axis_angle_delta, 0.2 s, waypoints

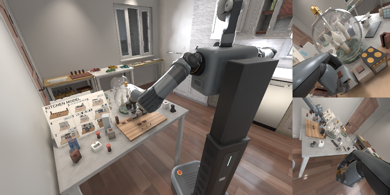R 512 -251 1205, 1 0 -100, 42 91 0, 1, tips 17 35 124, 25 60 124, 6 45 64, -14 43 56. L 364 507 954, -1 2 -100, -91 -41 0, 44, tips 18 -14 124, 26 -75 125, 6 -75 125, -14 -43 56. Base. Camera -527 587 1524, 87 -20 -45, -25 -97 -5

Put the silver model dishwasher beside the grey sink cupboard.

right position: 0.0 0.1 0.0; rotation: 0.27 -0.72 -0.64 0.3; gripper: 0.0; thumb: 0.1 0.6 -0.2; index: -0.1 -0.7 -0.2; middle: 0.0 0.0 0.0; ring: 0.0 0.0 0.0
left position: 0.0 0.0 -0.2; rotation: -0.36 -0.53 0.77 0.3; gripper: 3.1; thumb: 0.1 -2.1 -0.4; index: -0.1 1.2 -0.2; middle: 0.0 1.1 -0.3; ring: 0.0 0.0 0.0
base: 0.0 0.0 0.0
